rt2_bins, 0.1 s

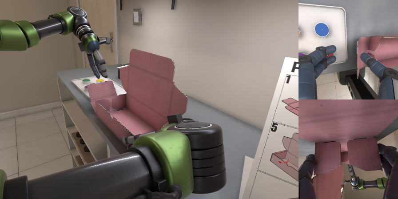R 513 -45 36, 2 85 -53, -100 2 0, 124, tips 0 -76 145, 12 61 146, -12 69 147. L 533 303 108, 21 -30 -93, -10 -95 28, 49, tips 0 33 146, 12 -32 147, -12 -32 147. Base. Camera 277 -332 313, 56 71 -42, 80 -60 5

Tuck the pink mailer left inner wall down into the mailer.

0 128 128 128 128 128 128 35 128 128 128 128 128 128 128 128 128 128 128 118 122 128 127 156 128 128 128 128 128 128 128 128 128 128 128 128
